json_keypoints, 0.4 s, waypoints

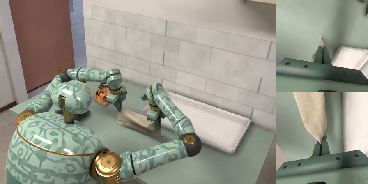R 552 -212 136, 20 0 -98, 98 2 20, 5. L 555 33 137, 21 1 -98, 98 1 21, 4. Base. Camera -439 -750 972, 72 48 -50, 57 -82 2
{"right": {"points": [527.9, -211.7, 254.0, 540.1, -212.2, 133.9, 564.5, -211.8, 139.0]}, "left": {"points": [530.8, 31.4, 254.5, 567.1, 32.8, 139.6, 543.9, 32.5, 134.7]}, "base": [0.0, 0.0, 0.000]}

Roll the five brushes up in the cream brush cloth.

{"right": {"points": [513.5, -217.3, 234.9, 526.4, -216.7, 114.9, 550.3, -216.4, 120.0]}, "left": {"points": [517.2, 27.2, 236.0, 553.8, 28.6, 121.1, 530.2, 28.3, 116.1]}, "base": [-0.2, 0.0, 0.000]}
